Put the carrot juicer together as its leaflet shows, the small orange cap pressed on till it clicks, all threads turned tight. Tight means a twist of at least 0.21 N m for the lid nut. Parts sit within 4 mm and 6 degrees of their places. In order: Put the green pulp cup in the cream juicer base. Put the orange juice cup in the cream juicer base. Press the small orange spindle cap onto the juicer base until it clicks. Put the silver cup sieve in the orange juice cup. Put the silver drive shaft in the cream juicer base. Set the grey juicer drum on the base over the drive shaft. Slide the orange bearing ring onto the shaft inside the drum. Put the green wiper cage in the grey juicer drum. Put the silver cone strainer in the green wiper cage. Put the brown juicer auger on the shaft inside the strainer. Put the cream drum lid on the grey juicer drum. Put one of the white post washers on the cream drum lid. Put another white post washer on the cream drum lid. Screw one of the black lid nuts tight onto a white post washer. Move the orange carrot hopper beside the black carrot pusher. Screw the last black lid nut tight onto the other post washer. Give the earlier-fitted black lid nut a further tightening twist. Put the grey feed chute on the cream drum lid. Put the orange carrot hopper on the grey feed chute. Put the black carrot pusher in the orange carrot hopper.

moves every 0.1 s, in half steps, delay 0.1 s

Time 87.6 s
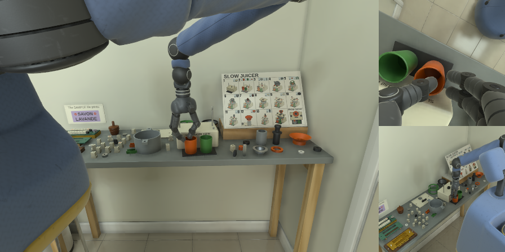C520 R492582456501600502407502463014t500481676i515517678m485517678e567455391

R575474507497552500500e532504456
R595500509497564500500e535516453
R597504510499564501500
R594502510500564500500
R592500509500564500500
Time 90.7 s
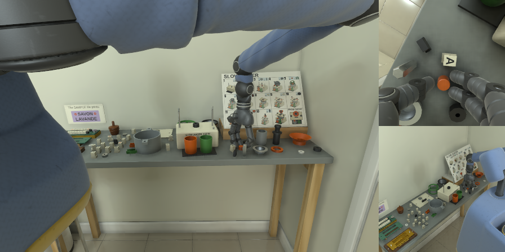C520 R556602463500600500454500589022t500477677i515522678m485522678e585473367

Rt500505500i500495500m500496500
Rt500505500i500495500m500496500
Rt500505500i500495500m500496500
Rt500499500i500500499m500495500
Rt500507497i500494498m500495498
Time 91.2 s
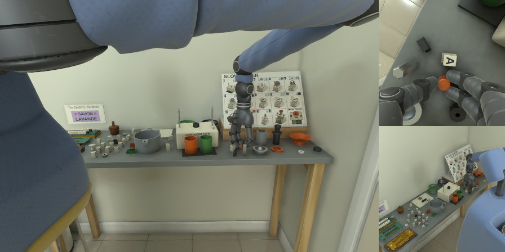C520 R556602463500600500454500589011t500483677i515516679m485517678e585473367

Rt500515493i500489495m500490495
R499496499t500516493i500489496m500491496
R499488499t500514494
R497478500
R496466499e500484497
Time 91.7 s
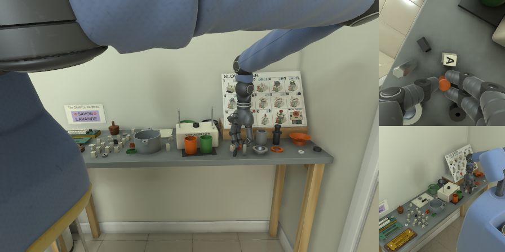C520 R556601463500600500454500589008t500485676i515515677m485516678e585473367

R497462497m500490496
R499464499
R499472499
hold
R496492499
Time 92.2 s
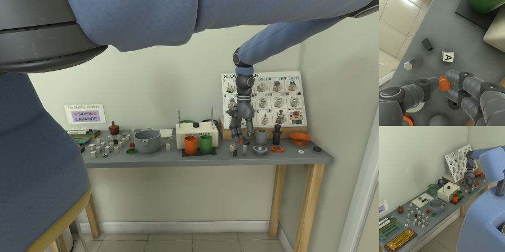C520 R556594463500600500454500589008t500485676i515515677m485516678e585469366

R497496497
hold
R499496499
hold
R491492495500496500500
R482482487500492500500
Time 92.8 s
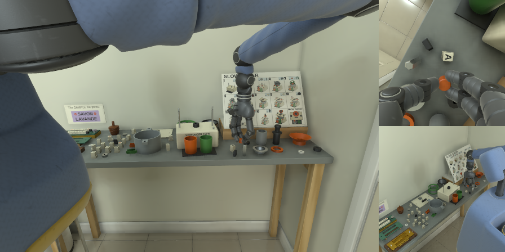C520 R556593463500600500454500589008t500485676i515515677m485516678e585469366

R468468482501484501500
R451456477501476501500
R438450484501470501500e496476502
R432450503500468500500e488472519
R432450524500468500500t500514494i500489496m500488495e478472539
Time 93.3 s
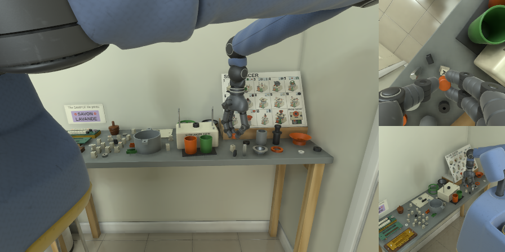C520 R545584459499600501438499578008t500485676i515515677m485516678e586465363

R429452538499468501500e472472548
R434454548500468503500
R439462555500470503500
R451474550501478501500
R466492537500486500500
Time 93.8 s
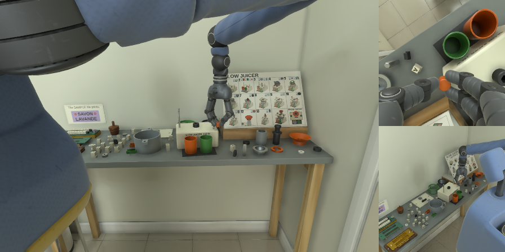C520 R528573470498600501419498558008t500485676i515514677m485516677e578458375

R482504519t500515494i500488496m500487495
R492502506500498500500t500513495i500490497m500489496
Ri500491497m500490496
hold
hold
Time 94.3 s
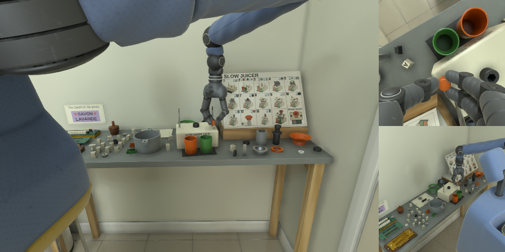C520 R525574474498600501416498555008t500485676i515514678m485516677e575457381

R497506500497500500500
R497514500494498500500
R499518499
R499516499
R500514497
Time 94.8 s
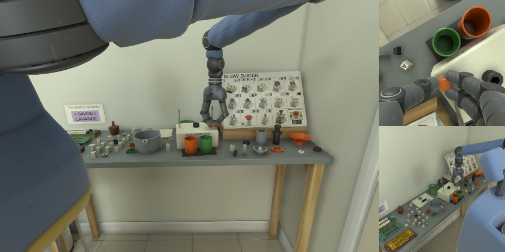C520 R525577474497600498416499554008t500485676i515514678m485516677e574458383

R497510497
Re497504506
hold
Rt500514494i500489496m500488496
R499498499t500512495i500490496m500490496
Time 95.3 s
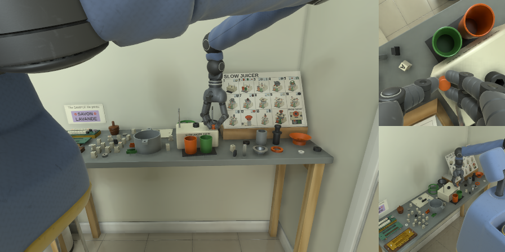C520 R525579474498600498416499554008t500485676i515514678m485516677e573459384

Rt500515493i500488495m500487495
R499502499t500517492i500487494m500486494
R499508499t500512495i500491496m500490496
R497512497t500513494i500490496m500489496
R497514497500502500500t500515493i500489496m500488495
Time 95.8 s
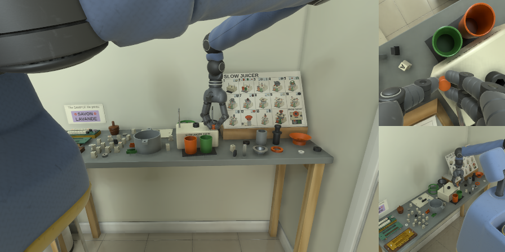C520 R525580474497600498416499554007t500485676i515514677m485515677e574460384

R499518499t500517492i500487495m500486494
R499522499t500518492i500486495m500486495
R499526499
R499530499500500503500
R500536497
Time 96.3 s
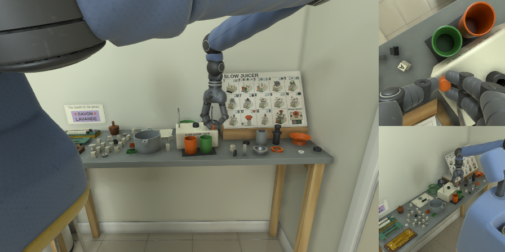C520 R525580475498600499416499555007t500485675i515514677m485515677e573460384

R500540497
hold
hold
R501534496
R503528494
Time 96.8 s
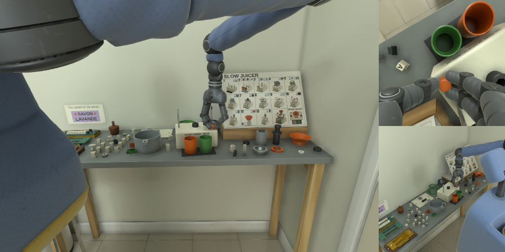C520 R525580475497600500416497554006t500486674i515514677m485516677e574461384

R503524494
R503518494
R501512493e500500500
R502508491
R502502491
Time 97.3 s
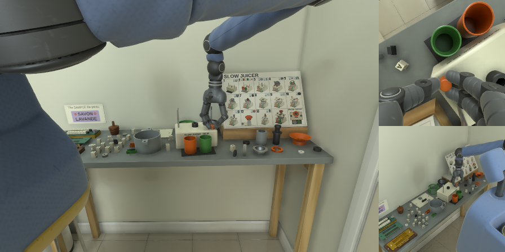C520 R525580475496600500416497554007t500487675i515515677m485516677e574461384

R502498491
hold
R503498494i500484494m500484494
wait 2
R501498496
R500496497
R499494499
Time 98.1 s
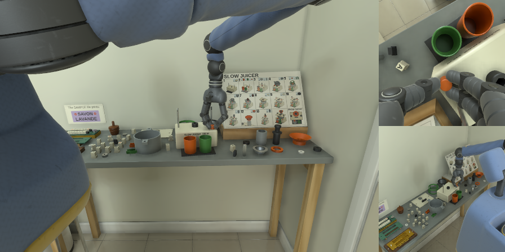C520 R525580475496600499416497554007t500487675i515516678m485517678e574460383

hold
R499494499
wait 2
Rt500509496i500492497m500492497
Rt500501500i500500501m500500501
Rt500499500i500502500m500502500
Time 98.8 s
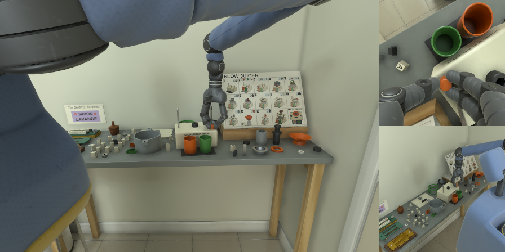C520 R525579475496600499416497554008t500486675i515516678m485517678e574460384

Rt500497500i500503500m500503500
Rt500496499i500503499m500503499
Rt500494500i500505499m500504499
R496496499t500494501m500505500
Rt500495501i500504500
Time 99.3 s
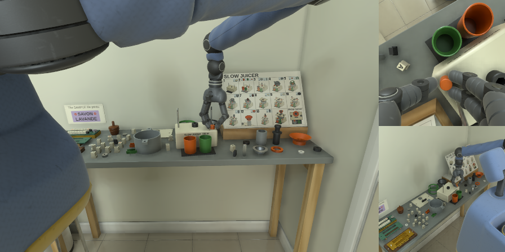C520 R525579475496600499416498555018t500481675i515521678m485522678e574459384

R497488497i500502500m500500501
R499470499i500500501m500498500
R500446497t500499500i500499500
R504422496i500499500
R522422488500498497500t500501500m500499500e502446474
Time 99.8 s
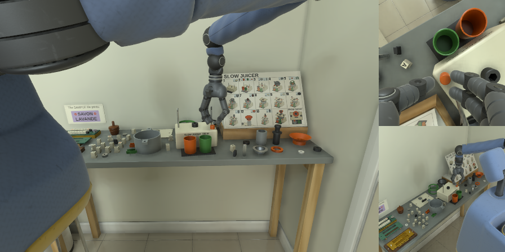C520 R525572475496600499416498555024t500477676i515523678m485523678e574457383

R549442477t500505499i500496499m500496499e506442464
R569482469500496497500t500501500i500498500m500498500e517474458
R576526467499496499500t500505499i500495499m500495499e527512459
R576556467500496497500t500499501i500500501m500500501
R572564469500496497500
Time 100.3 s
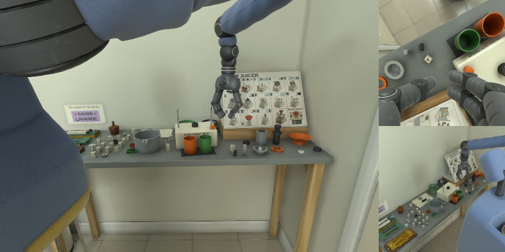C520 R540567469498600499415499552016t500480676i515519678m485519678e578449373

R572562469500496497500
R571560467500496497500
R571558467503496497500t500499500
R568558467503496497500
R558550472501496499500
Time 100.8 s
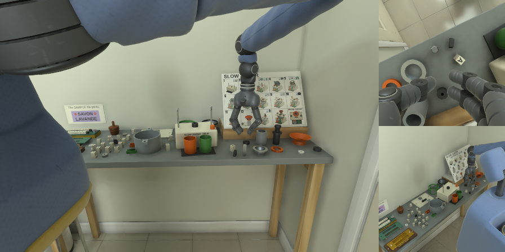C520 R560584461499600499413500549019t500478677i515520679m485520679e585459364

R543536480500496497500
R525520488
R508506494
R500498497
hold
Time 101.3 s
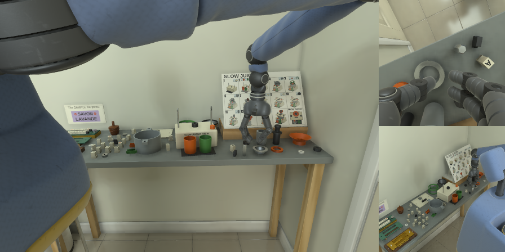C520 R569591457500600499412501547020t500478677i515520679m485520679e587464359

hold
R499510499503500500500
R499524499
R499534499
R499534499
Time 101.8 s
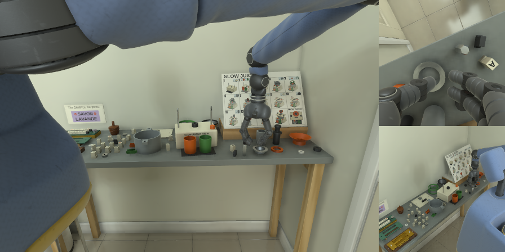C520 R569595457500600500412500547020t500478677i515520679m485520679e588465359

R497528497
R497518497
R496508499e501516501
Re501516501
hold
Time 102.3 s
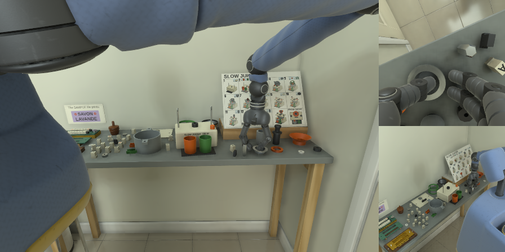C520 R569601457500600500412500547020t500478677i515520679m485520679e588469360

Rt500505500i500495500m500495500
Ri500494500m500494500
Rt500505500i500494500m500494500
R499496499t500505500i500494500m500494500
Rt500505500i500494500m500494500
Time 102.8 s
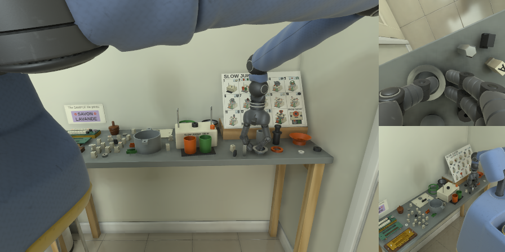C520 R569601457500600500412500547009t500483677i515515679m485515679e588470360

Rt500505500i500494499m500494499
R497494497t500501499i500498499m500498499
R497488497t500505497i500495497m500495497
R499478499t500510495i500493496m500492496
R497468500t500513494i500491496m500491496
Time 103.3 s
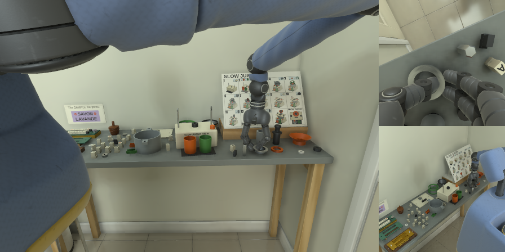C520 R569600457500600500412500547003t500485677i515511678m485511678e588470360

R497462500t500512495i500492497m500492497
R499464499
R499470499
hold
R499492499
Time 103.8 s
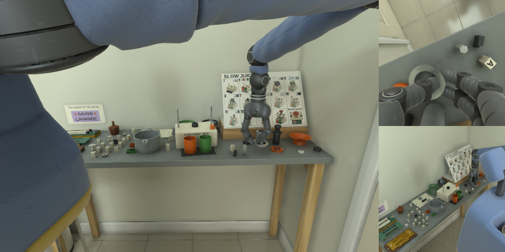C520 R569592457500600500412500547002t500486676i515511678m485510678e589467358

hold
hold
R479484499500498500500
R457470499499494499500e492484514
R432454500498488496500e487474523
R411446502498482496500e483470530
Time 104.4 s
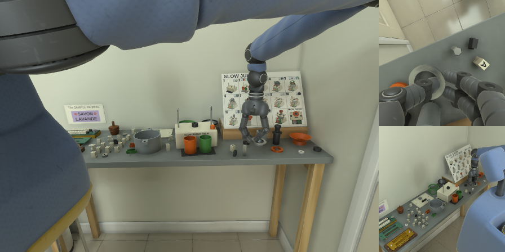C520 R565590457500600500411500545002t500486676i515511678m485510678e588465359

R395456502498480496500e478476542
R385468504498480496500e474478549
R383480501497478494500e470480556
R383482501497478494500e466480561
R381482502497478494500e462482565
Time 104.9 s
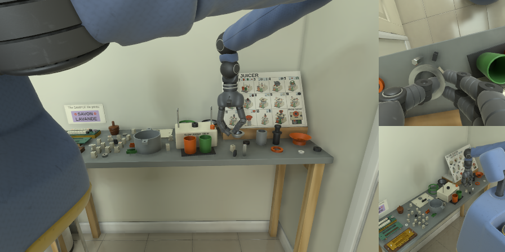C520 R539580458505600500404505529002t500486676i515511678m485510678e582458369

R381482502498478496500e456482568
R381486502498478496500
R381492502498478496500
R383500501498480496500e440486578
R390504499498480496500e427460577
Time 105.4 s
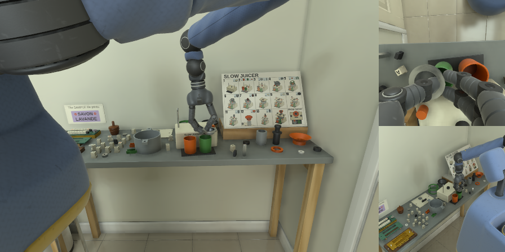C520 R509577459511599500401511509002t500486676i515511678m485510678e569452387

R411508500498484496500e438466562
R438508500500488497500e458490543
R467506497e485506519
Re500506503
hold
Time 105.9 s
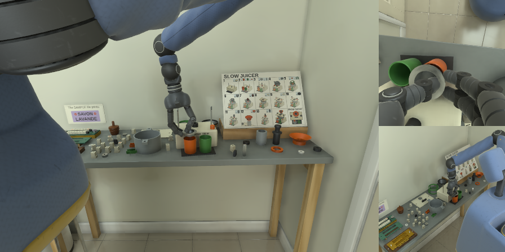C520 R489580459514599501401514497002t500486676i515511678m485510678e555446402

hold
hold
hold
R497498500
hold
